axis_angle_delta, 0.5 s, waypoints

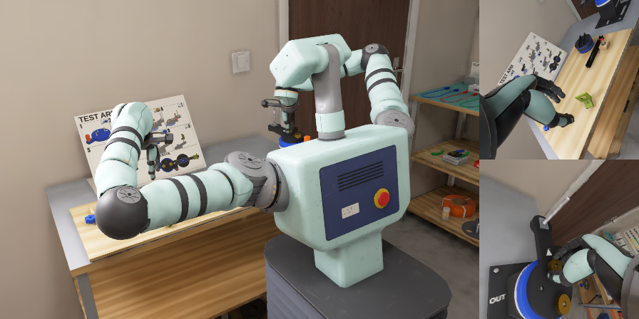R 540 -215 158, 0 1 -100, 68 -73 0, 18, tips 11 24 104, 18 55 105, 3 54 104. L 341 361 229, 0 0 -100, -91 42 0, 32, tips 12 -17 105, 20 -62 106, 6 -62 105. Base. Camera -638 628 692, 80 -43 -41, -49 -87 -5

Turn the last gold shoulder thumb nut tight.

right position: 0.0 0.0 0.0; rotation: 0.00 0.00 -1.00 66.6; gripper: 0.3; thumb: 0.4 1.3 -0.4; index: -0.1 -0.7 -0.2; middle: 0.0 -0.3 -0.1
left position: 0.1 0.0 0.0; gripper: 3.3; thumb: 0.0 0.1 0.0; middle: 0.0 0.0 0.0
base: 0.0 0.0 0.0
